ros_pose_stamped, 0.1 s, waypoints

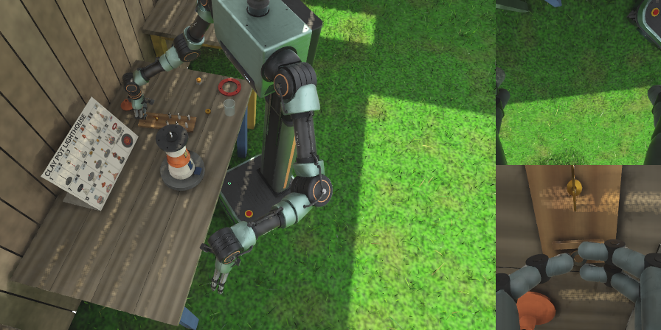R 437 -448 48, 0 0 -100, 62 79 0, 5, tips 0 -13 130, 12 8 131, -12 8 131. L 467 511 339, 1 -1 -100, -83 -56 0, 126, tips 0 79 143, 12 -78 144, -12 -78 144. Base. Camera 553 766 1444, -26 -43 -87, -86 52 0
right_pose: {position: {x: 0.4375, y: -0.4484, z: 0.0485}, orientation: {x: -0.326, y: -0.945, z: 0.001, w: 0.000}}
right_gripper: {position: 0.0046}
right_thumb: {thumb_x: 0.0000, thumb_y: -0.0133, thumb_z: 0.1299}
right_index: {index_x: 0.0115, index_y: 0.0082, index_z: 0.1309}
right_middle: {middle_x: -0.0115, middle_y: 0.0085, middle_z: 0.1307}
left_pose: {position: {x: 0.4669, y: 0.5106, z: 0.3386}, orientation: {x: 0.883, y: -0.469, z: 0.006, w: 0.004}}
left_gripper: {position: 0.1261}
left_thumb: {thumb_x: 0.0000, thumb_y: 0.0792, thumb_z: 0.1429}
left_index: {index_x: 0.0115, index_y: -0.0780, index_z: 0.1442}
left_middle: {middle_x: -0.0115, middle_y: -0.0779, middle_z: 0.1441}
base: {forward: 0.0000, left: 0.0000, turn_left: 0.000}

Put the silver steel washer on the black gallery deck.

right_pose: {position: {x: 0.4438, y: -0.4352, z: 0.0744}, orientation: {x: -0.326, y: -0.945, z: 0.001, w: 0.000}}
right_gripper: {position: 0.0000}
right_thumb: {thumb_x: 0.0000, thumb_y: -0.0089, thumb_z: 0.1275}
right_index: {index_x: 0.0115, index_y: 0.0050, index_z: 0.1305}
right_middle: {middle_x: -0.0115, middle_y: 0.0052, middle_z: 0.1288}
left_pose: {position: {x: 0.4670, y: 0.5103, z: 0.3383}, orientation: {x: 0.883, y: -0.469, z: 0.002, w: 0.004}}
left_thumb: {thumb_x: 0.0000, thumb_y: 0.0797, thumb_z: 0.1429}
left_index: {index_x: 0.0115, index_y: -0.0776, index_z: 0.1448}
left_middle: {middle_x: -0.0115, middle_y: -0.0775, middle_z: 0.1447}
base: {forward: 0.0001, left: -0.0001, turn_left: 0.000}
